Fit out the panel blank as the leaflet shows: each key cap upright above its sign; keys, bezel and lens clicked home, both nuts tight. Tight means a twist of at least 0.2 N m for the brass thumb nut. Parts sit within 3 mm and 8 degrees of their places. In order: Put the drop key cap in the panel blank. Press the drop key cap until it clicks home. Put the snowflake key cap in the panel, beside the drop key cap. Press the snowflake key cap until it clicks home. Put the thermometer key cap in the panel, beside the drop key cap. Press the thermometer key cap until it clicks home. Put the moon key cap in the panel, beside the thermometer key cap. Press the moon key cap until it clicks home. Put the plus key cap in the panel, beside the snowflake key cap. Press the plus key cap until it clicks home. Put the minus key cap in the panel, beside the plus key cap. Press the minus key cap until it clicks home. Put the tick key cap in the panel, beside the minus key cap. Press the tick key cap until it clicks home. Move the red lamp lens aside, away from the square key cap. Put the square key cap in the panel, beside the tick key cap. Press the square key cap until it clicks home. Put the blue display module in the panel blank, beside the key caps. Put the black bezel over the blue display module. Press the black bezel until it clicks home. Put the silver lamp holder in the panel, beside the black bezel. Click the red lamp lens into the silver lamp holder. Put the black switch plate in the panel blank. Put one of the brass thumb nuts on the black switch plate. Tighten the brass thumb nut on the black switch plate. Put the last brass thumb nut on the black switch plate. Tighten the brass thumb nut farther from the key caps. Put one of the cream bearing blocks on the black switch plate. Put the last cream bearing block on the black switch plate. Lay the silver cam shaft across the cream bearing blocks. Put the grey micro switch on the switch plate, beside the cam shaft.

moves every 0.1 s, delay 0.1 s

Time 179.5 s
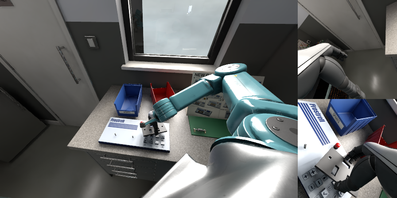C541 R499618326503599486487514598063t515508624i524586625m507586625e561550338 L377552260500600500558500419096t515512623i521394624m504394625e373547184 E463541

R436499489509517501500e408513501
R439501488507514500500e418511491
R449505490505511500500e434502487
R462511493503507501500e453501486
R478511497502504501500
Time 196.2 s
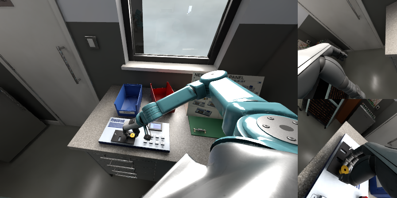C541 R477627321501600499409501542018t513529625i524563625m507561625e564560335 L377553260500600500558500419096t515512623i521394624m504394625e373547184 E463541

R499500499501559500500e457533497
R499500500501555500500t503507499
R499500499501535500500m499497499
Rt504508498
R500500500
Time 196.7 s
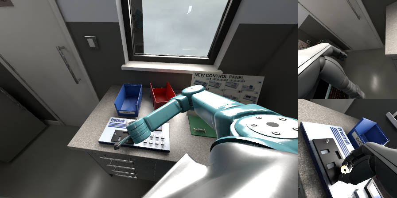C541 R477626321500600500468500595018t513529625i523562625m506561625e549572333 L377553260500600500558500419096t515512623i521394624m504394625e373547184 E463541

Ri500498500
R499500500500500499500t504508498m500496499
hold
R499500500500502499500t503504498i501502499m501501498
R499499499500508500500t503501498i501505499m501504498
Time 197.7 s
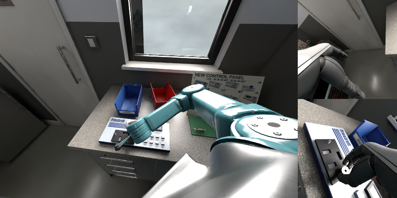C541 R477626320500600500454500589024t518528623i524568624m507566624e552569334 L377553260500600500558500419096t515512623i521394624m504394625e373547184 E463541

R501500500499442500500t498498501i500500501m500502501
R501500500499445500500e523467503
R500499501499455501500
R500499501499464501500e497471506
R500499501499468500500
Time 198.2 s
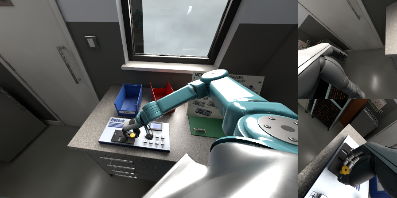C541 R477626320501600500400501506027t516526625i524568626m506568625e566551336 L377552260500600500558500419096t515512623i521394624m504394625e373547184 E463541

R500499502500469500500
R499500502500471500500
R499500501500472500500e490501502
R500500500500472500500e496519499
R500500499499469500500e495527498
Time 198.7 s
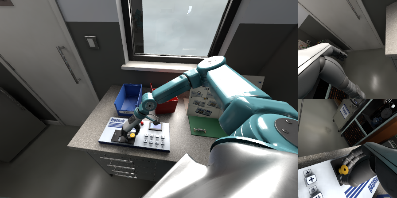C541 R477626321501600501411501453027t515526625i524568626m506568625e561547338 L377552260500600500558500419096t515512623i521394624m504394625e373547184 E463541

R500500500500459500500e482528499
R500500500500448500500
R499500499500442500500
R499500499500440500500
R500500499500439500500e445501495
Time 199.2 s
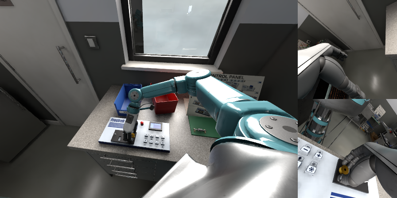C541 R477626320499600500478500402027t515526625i524568626m506568625e543557338 L377552260500600500558500419096t515512623i521394624m504394625e373547184 E463541

R500500500501442500500
R499500501501462499500
R500500501501485499500
hold
hold
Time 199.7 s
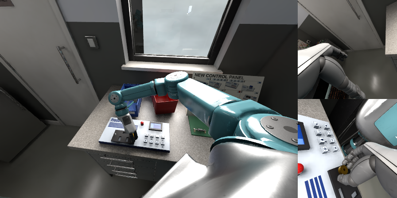C541 R477626320499600499543499410027t515526625i524568626m506568625e529557336 L377553260500600500558500419096t515512623i521394624m504394625e373547184 E463541

hold
R499501500501489500500t500506500i500494500m500495500
R500501500501479500500
R500500500501481500500m500495500e485496497
Rt500503499i499497499m500500499
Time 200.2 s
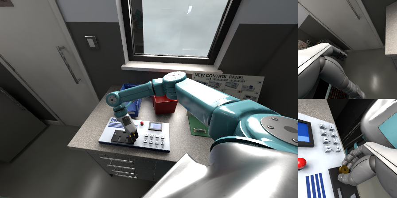C541 R477626320499600500559500419020t516529625i524564626m506564625e525556335 L377553260500600500558500419096t515512623i521394624m504394625e373547184 E463541

R500500500500513500500t500508497i499496498m500498498
R500500500500534500500t500510497i499495498m500497498
R500500500500549500500e537503508
R500500500499556500500t501510497i499494498
R500499500499559500500e552498506
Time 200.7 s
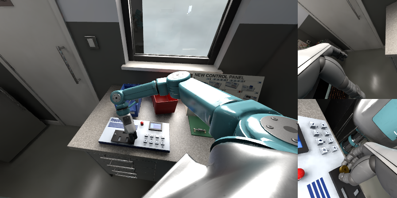C541 R477626320500600501514501401017t515531624i524563625m507563624e538557338 L377553260500600500558500419096t515512623i521394624m504394625e373547183 E463541

R500500500500560500500t502511497m500496499
R500500500500558501500t502512497i499493498
R500499500500555501500e543488498
R500499500500549501500
R499500500499542501500
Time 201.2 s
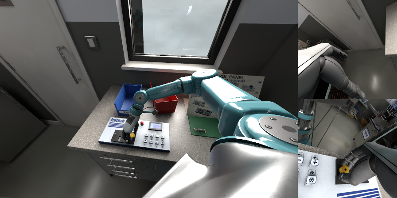C541 R477626321501600501422501438016t515532624i525563625m507563624e562552337 L377552260500600500558500419096t515512623i521394624m504394625e373547184 E463541

R499500499499537500500e519504495
R499500498499537500500e520521491
R499500499500539500500e519534487
R499500499500541500500e513541484
R499500500500546500500t504512497i498495499
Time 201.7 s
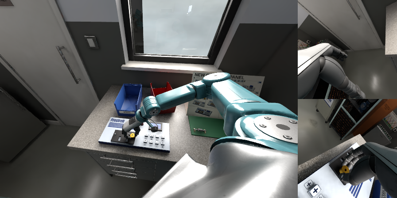C541 R477626320501600500400501503016t514531624i525562625m507563624e571563332 L377552260500600500558500419096t515512623i521394624m504394625e373547184 E463541

R499500500500553500500
R499500500501557500500
R499500500501560500500t504510497
R500500500501548500500e461530491
R500499500501525500500t504509497i499495498m499497499
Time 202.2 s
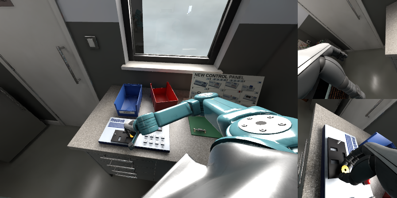C541 R477626320500600499446501584017t515531624i524563626m507563624e557581327 L377553260500600500558500419096t515512623i521394624m504394625e373547184 E463541

hold
hold
Rt503512497i499494499m500497499
Ri499493498m500496498
Rt502513496
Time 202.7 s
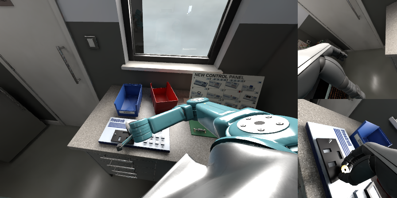C541 R477626320500600500457500591017t516531624i524563626m506563624e556582326 L377552260500600500558500419096t515512623i521394624m504394625e373547184 E463541

R499500500500508500500t501506498i499497499m500498499
R499500500500521500500t500500499i500501500m500500501
R499499500500513500500t500499500m500501500
R500500500500486499500t501499500i500502500m500502500
R501500501500461499500t501498500i500503500m500503500e534474513
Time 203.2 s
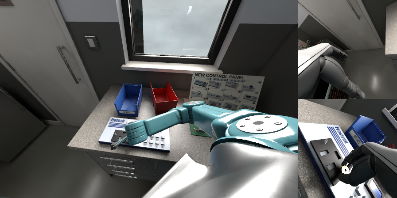C541 R477626320500600500464500593020t516529624i524564625m506564625e554584326 L377553260500600500558500419096t515512623i521394624m504394625e373547184 E463541

R501500500500447500500m500503500
R501501500499443500500t500498500m500502500
R501501500499443500500i500501500m500500499
R501500500499446500500t499499500i500501500m501500500e518465509
R501499500499453501500i500501500
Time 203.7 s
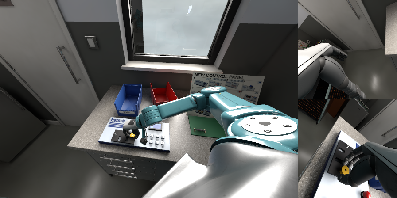C541 R477626320502600501402502521025t516527624i524567626m506566624e570566331 L377552260500600500558500419096t515512623i521394624m504394625e373547184 E463541

R500499501499458501500m500501501e496474510
R500500501499460500500m500501501
R499500502499460500500
R499500501499460500500
R499500500500457501500
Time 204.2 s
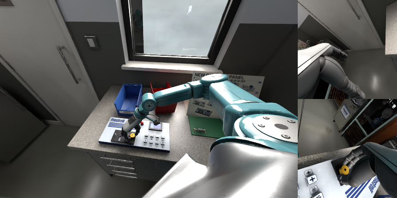C541 R477626321501600501414501449026t516526624i524567626m506568625e565558335 L377552260500600500558500419096t515512623i521394624m504394625e373547184 E463541

R500500499500449500500
R500500499500443500500
R499499500500440500500e447503502
R499500500500440500500
R500500499500440499500e444496496
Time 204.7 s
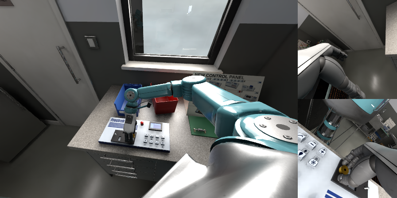C541 R477626320499600500498500400026t516526624i524567626m506568625e542561337 L377552260500600500558500419096t515512623i521394624m504394625e373547184 E463541

R500500499501449499500
R500500501501471499500e474492497
hold
hold
hold
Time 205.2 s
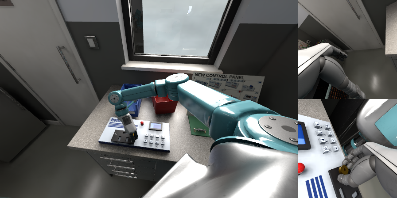C541 R477626320500600500544500410026t516526624i524567626m506568625e529559336 L377552260500600500558500419096t515512623i521394624m504394625e373547184 E463541

R500500500501489500500t499501500i500498500m500498500
R499500500500480500500t499504500i500494500m500495500
R499500499500481500500m500495500
R500500500m500496500
R500500500500513500500t500501499m500499499
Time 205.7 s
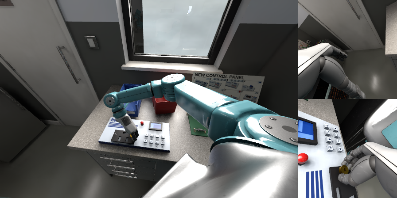C541 R477626320500600500563500422020t515529624i524563626m506563626e525559335 L377552260500600500558500419096t515512623i521394624m504394625e373547184 E463541

R500500500500534500500t501506499i499496499m500498499
R501500500500549500500t501511497i499494498m500495498e538502508
R500500501500557500500t502512497m500495498
R500500500500560500500t502510497
R500500500500560500500t502510497i498494498e555498501
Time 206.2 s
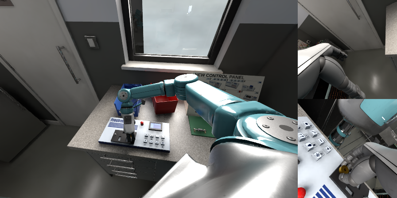C541 R477626320500600501492501400017t514530624i525562625m506562625e539560337 L377552260500600500558500419096t515512623i521394624m504394625e373547184 E463541

R501500500500557501500
R501500500500555501500
R500500500500551501500t503510497e535490496
R500500500499545501500
R500500499499541501500e523509492
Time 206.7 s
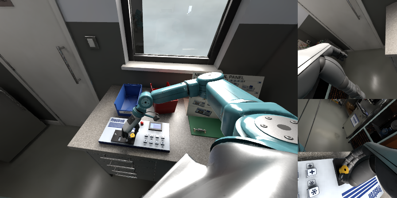C541 R477627321501600501412501452017t514530623i524562625m506562625e563557336 L377553260500600500558500419096t515512623i521394624m504394625e373548184 E463541

R500500498499542500500e521528486
R500500498500544500500e516539482
R500500499501547500500e506539483
R500500499501553500500
R500500500500558501500
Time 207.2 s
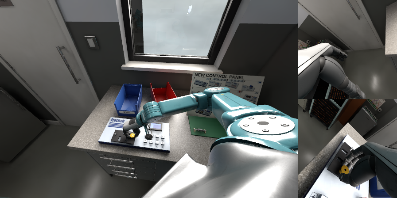C541 R477626320501600500408501540017t514530623i524562625m506562625e570574328 L377552260500600500558500419096t515512623i521394624m504394625e373547184 E463541

R499500500500560501500
R499500499501553500500
R499499499501532499500
hold
hold
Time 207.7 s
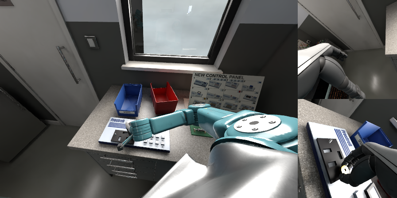C541 R477626320500600500457500591017t514530623i524562625m506562625e557588322 L377552260500600500558500419096t515512623i521394624m504394625e373547184 E463541

R499500500500514500500t503510498i499495499
R499500500500523500500t501504499i500498499m500498499
R499499499500502499500t499500500i500501500m500501500e496499501
R499500500500472499500t500499500e523480513
R500500500500452499500t500498500i500502500m500502500
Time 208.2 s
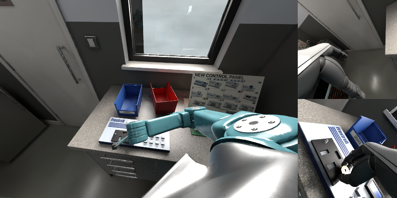C541 R477626320500600500457500590020t514528624i524562625m506563625e556587323 L377553260500600500558500419096t515512623i521394624m504394625e373547184 E463541

R501500500500443499500t500499500i500503500m500502500
R501500500500442500500m500502500
R501500500499444500500
R501500500499449500500t501500500i500503500m500502500e512465513
R501500501499453501500
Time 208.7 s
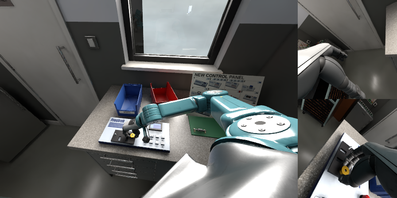C541 R477627320501600501401501513024t514527624i524566625m506566625e571569329 L377553260500600500558500419096t515512623i521394624m504394625e373547184 E463541

R500500502499456501500
R500500502499457500500t501499500m500501500
R499499501499457500500
R499499500499455500500
R500500500500449500500
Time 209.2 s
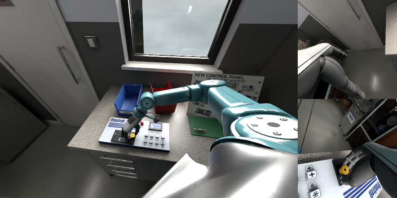C541 R477626321500600501422501437026t515526624i524568625m506567625e563564334 L377553260500600500558500419096t515512623i521394624m504394625e373547184 E463541

R500500499500443500500
R499499499500440500500
R499500500500439500500e443498501
R500500500500440499500e444491499
R500500500501447499500
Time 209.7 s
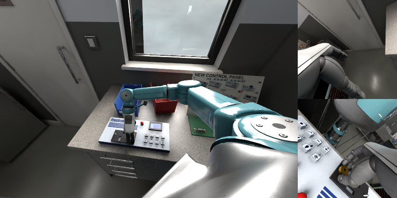C541 R477626320499600499518500402026t515526624i524568625m506567625e537564336 L377552260500600500558500419096t515512623i521394624m504394625e373547184 E463541

R500500500501469499500
R500500500501489499500
R501500501
hold
hold
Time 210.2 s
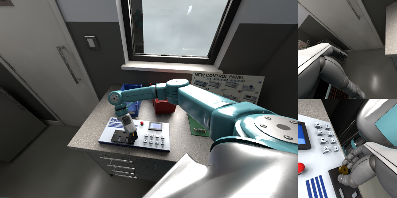C541 R477626320500600500544500410026t515526624i524568625m506567625e530563335 L377552260500600500558500419096t515512623i521394624m504394625e373547184 E463541

R500501500500493500500t500504500i500496500m500496500
R500501500500483500500
R500500500500481500500i500496500e486495498
R500499499500486500500t500499500i500501500m500501500
R500500500501505500500t500503499i500499499m500499499
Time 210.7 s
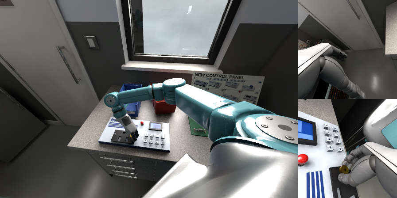C541 R477626320500600500562500421020t515529624i524564625m506564625e527563334 L377552260500600500558500419096t515512623i521394624m504394625e373547184 E463541

R500500500501528500500t501508498i499496499m500497499
R501500500500545500500t501512497i499494498m500494498
R501500500499554500500e545503506
R501500500499559500500t502511497
R501500500500560500500
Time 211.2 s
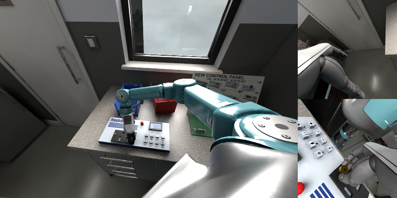C541 R477627320500600501490501401018t514530624i523563624m506563624e544564336 L377553260500600500558500419096t515512623i521394624m504394625e373547184 E463541

R501500500500560500500e554497499
R501500500500560501500
R501500499500556501500
R500500499499550501500
R500500498499546501500e526512489
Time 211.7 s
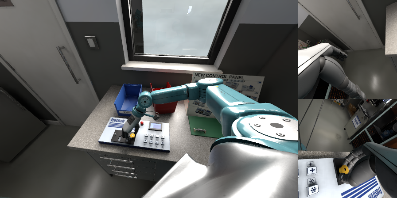C541 R477627321501600501409502458018t515530623i524563624m506563624e566562334 L377553260500600500558500419096t515512623i521394624m504394625e373547184 E463541

R500500498500546501500e522530482
R499500498500547501500e515541477
R500500499500551501500
R499500499500556501500
R499500499501559500500
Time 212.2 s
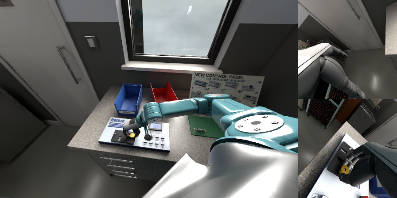C541 R477627320501600499410501545018t514530623i523563624m506563624e571579324 L377552260500600500558500419096t515512623i521394624m504394625e373547184 E463541

R499500500501560500500
R499499500501546501500
R499499500501522500500
R499500500501506500500t504511497
hold
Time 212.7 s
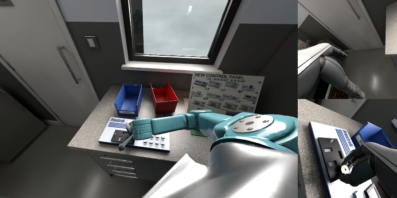C541 R477626320500600499454501589018t514530623i523563624m506563624e559592318 L377552260500600500558500419096t515512623i521394624m504394625e373547184 E463541

hold
R499500500500506499500t502508498i500497500m500497499
R499499500500509500500t500502500i500499500m500499500
R498500500500492500500t500499500i500501500m500501500
R499500500500469500500t500499500m500501500
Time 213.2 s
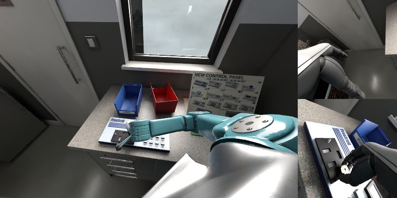C541 R477626320500600500455500589019t514529624i524563625m506563625e558593318 L377553260500600500558500419096t515512623i521394624m504394625e373547184 E463541

R500500500500452500500t500499500i500502500m500502500
R500500501500445500500i500501500
R500500500500444500500
R500500500499446501500e514461518
R500499500499450501500e501458522
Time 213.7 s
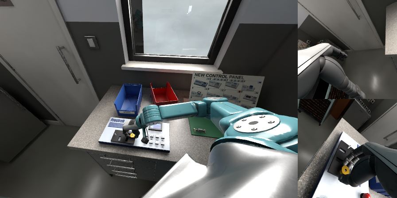C541 R477627320501600501403501525022t514528624i524565624m506565625e571579324 L377552260500600500558500419096t515512623i521394624m504394625e373547184 E463541

R500498502499454501500e491462521
R500499503499456500500
R500500502500455500500m500501500
R499500500500454500500t500499500i500501500
R499500500499450500500
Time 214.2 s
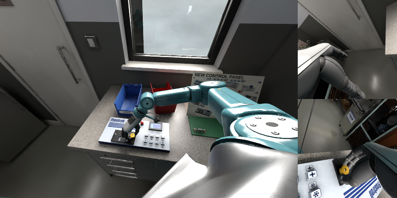C541 R477627321501600501417501444023t514528624i524565625m507566625e567565333 L377552260500600500558500419096t515512623i521394624m504394625e373547184 E463541

R499500500499445500500t501499500m500501500
R499499500500442500500i500501500e449500504
R500500499500442500500
R500500499501442500500t500499500m500501500e446493499
R500500499501441499500i500501501
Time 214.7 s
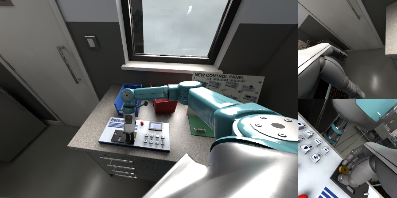C541 R477627320499600500503500400025t515527624i524566625m507567625e544566335 L377552260500600500558500419096t515512623i521394624m504394625e373547184 E463541

R500499501501456499500i500501501
R500500501501479499500
hold
hold
hold
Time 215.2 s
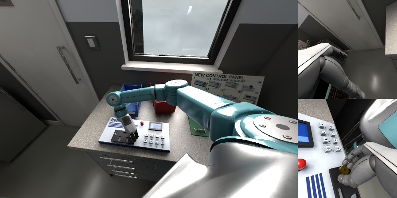C541 R477626320500600500551500414026t515526624i524568626m507568625e529564334 L377552260500600500558500419096t515512623i521394624m504394625e373547184 E463541

R499500500500493500500t500502501i500496500m500498501
R500500500500486500500t500504501i500495500m500496501e490495499
R500500500500487500500t500504500i500495500
R500500499500495500500i500498499m500499499
R500500500500515500500t500506498i500497499m500498499
